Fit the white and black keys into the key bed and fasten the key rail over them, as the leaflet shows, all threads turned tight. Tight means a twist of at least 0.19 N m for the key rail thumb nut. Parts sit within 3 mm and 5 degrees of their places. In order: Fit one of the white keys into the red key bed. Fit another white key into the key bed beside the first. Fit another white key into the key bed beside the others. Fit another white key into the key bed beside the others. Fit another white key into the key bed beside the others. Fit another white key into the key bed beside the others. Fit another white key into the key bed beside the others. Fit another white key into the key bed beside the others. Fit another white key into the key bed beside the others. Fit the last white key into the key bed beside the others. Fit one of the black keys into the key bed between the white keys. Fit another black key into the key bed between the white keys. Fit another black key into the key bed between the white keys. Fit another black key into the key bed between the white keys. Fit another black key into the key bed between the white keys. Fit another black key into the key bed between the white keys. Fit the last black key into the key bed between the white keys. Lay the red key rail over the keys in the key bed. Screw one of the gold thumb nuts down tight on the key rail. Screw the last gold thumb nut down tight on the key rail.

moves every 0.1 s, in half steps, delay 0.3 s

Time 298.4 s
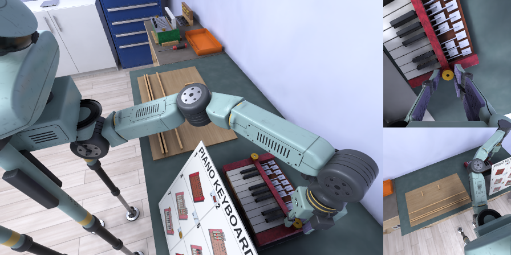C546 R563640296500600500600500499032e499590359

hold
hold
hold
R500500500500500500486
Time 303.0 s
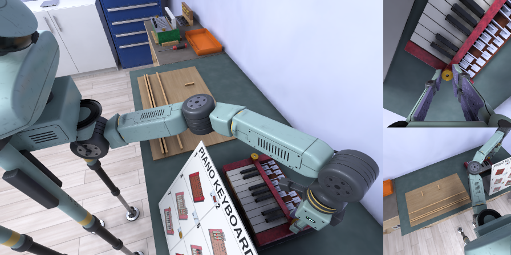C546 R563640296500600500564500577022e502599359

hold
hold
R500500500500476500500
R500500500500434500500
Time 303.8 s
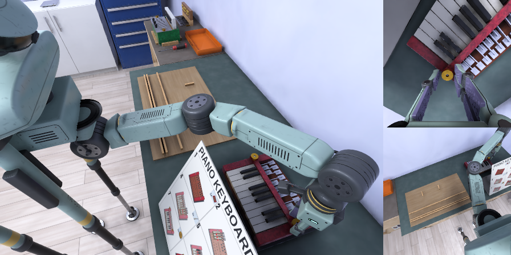C546 R563640296500600500547500588032e502599359

R500498500500390500500
R499498502500390500500
R501500502500390500500
R500500500500392500500
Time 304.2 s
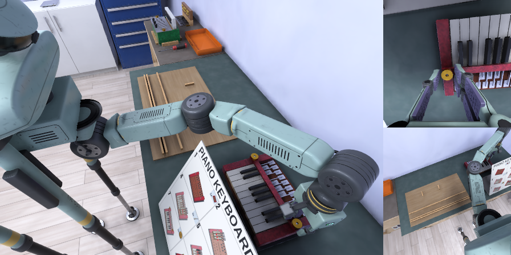C546 R563640296500600500472500596032e502598359

R500500500500390500500
R500500500500392500500e500502500
R499500502500390500500
R499502502500390500500
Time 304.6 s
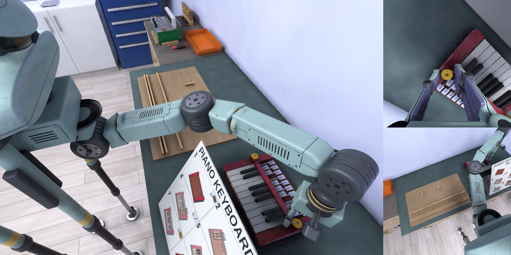C546 R563640296500600500412500547032e501597360

R500500500500392500500
R500500500500392500500
R500500500500390500500
R498500499500390500500
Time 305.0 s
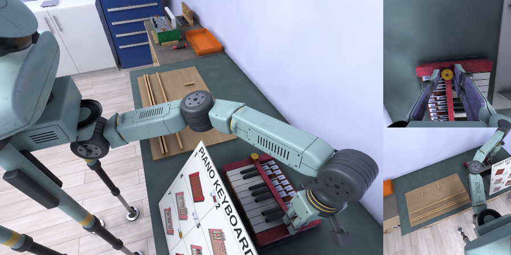C546 R563640296500600500404500471032e501596360

R498498499500390500500
R500500500500392500500
R500500500500392500500
R500500500500388500500
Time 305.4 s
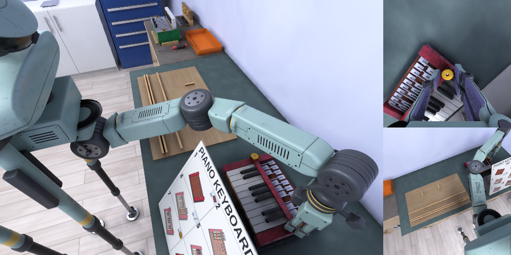C546 R563640296500600500452500412032e501595360

R500500500500390500500
R498500499500390500500
R500500500500390500500
R500500500500390500500
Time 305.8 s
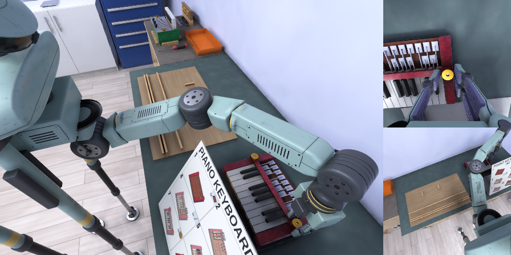C546 R563640296500600500528500404032e500593360

R501500498500390500500
R501500498500392500500
R501498498500392500500
R500498500500392500500
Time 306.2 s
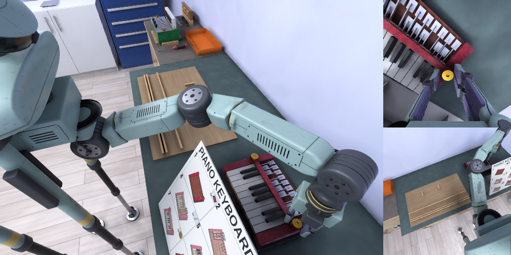C546 R563640296500600500588500452032e500592360

R500500500500414500500
R500500500500454500500
hold
R500500500
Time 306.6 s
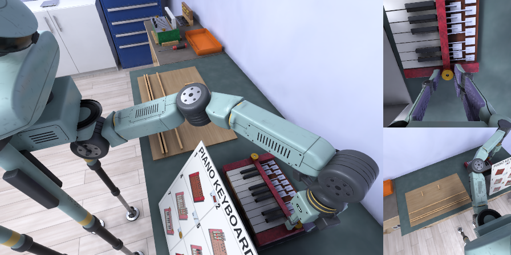C546 R563640296500600500596500528032e499590359

hold
R500500500500500500486
R500500500
hold
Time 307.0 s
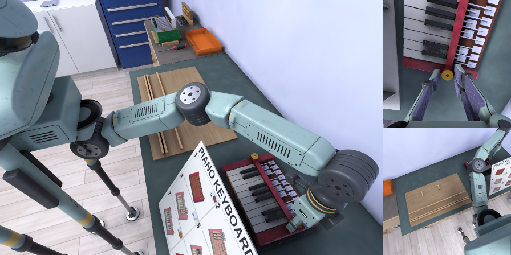C546 R563640296500600500588500547032e499589359

hold
hold
hold
R500500500500524500500
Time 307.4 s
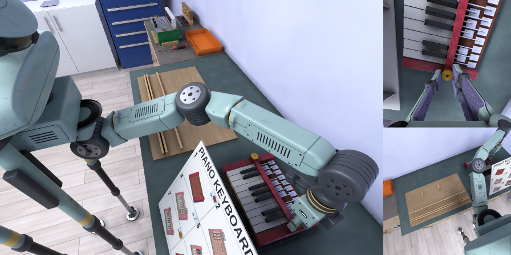C546 R563640296500600500588500547023e499589359

R500500500500566500500
R500500500500598500500
R498500499500610500500
R498500499500610500500
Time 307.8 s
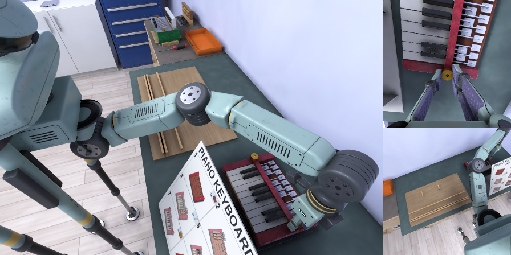C546 R563640296500600500593500536023e499589359

R498500501500610500500
R498500501499610502500
R498500501499610502500
R498500501499610502500
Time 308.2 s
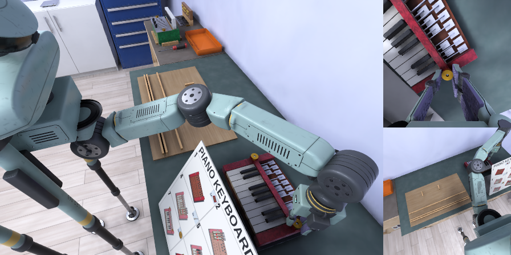C546 R563640296500600500592500461023e499591359

R498500501500610500500
R498500501500610500500
R498500501500610500500
R498500501501610502500
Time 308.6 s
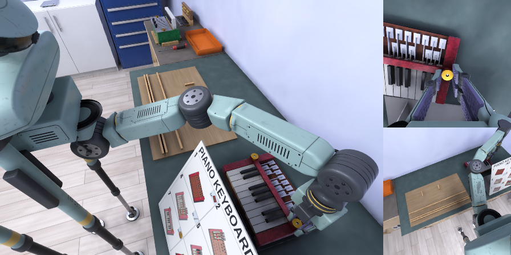C546 R563640296500600500537500407023e500593360

R499500502501610502500
R498500501500610500500
R498500501500610500500
R499500502500608500500
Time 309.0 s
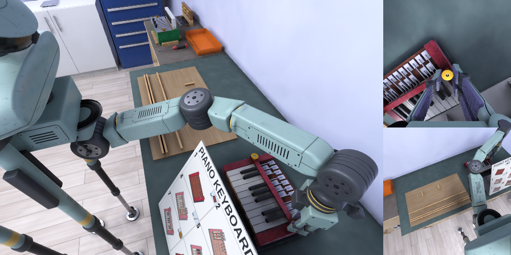C546 R563640296500600500462500408023e501594360

R499500502502610501500
R499500502502612501500
R499500502502612501500
R499500502502610501500
